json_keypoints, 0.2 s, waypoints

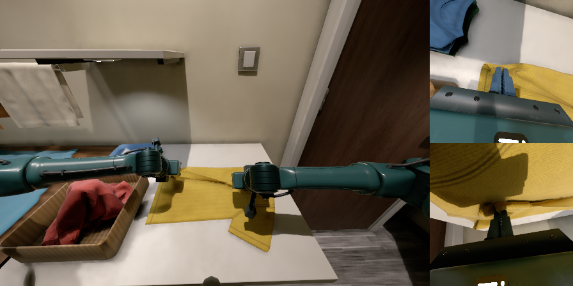R 491 -116 33, 66 1 -75, -1 100 1, 4. L 554 163 31, 67 -1 -74, -1 -100 0, 3. Base. Head -1 31. Camera 119 -2 426, 85 -2 -52, -2 -100 0
{"right": {"points": [411.1, -117.2, 122.3, 490.9, -127.7, 32.5, 490.7, -104.0, 32.6]}, "left": {"points": [473.7, 164.5, 120.0, 553.8, 151.7, 30.8, 554.1, 174.8, 30.7]}, "base": [0.0, 0.0, 0.000], "head": [-0.020, 0.548]}

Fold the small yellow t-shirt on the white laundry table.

{"right": {"points": [412.3, -119.0, 122.5, 492.9, -127.6, 33.4, 492.5, -106.4, 33.5]}, "left": {"points": [474.9, 164.4, 120.2, 555.7, 152.5, 31.7, 556.0, 173.9, 31.6]}, "base": [-0.1, 0.0, 0.000]}
